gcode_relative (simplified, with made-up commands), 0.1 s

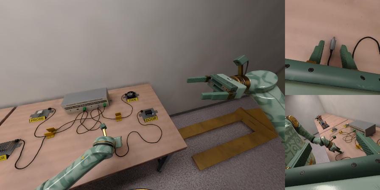R 410 -187 404, -2 100 -8, 99 1 -15, 110. L 351 178 46, 48 11 -87, 23 -97 0, 40. Base. Camera 121 3 615, 75 3 -67, 3 -100 0

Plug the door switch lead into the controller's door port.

T2 G91 G1 X1.1 Y-0.6 Z-8.8 A0.1 B-0.2 C0.0 S39.7
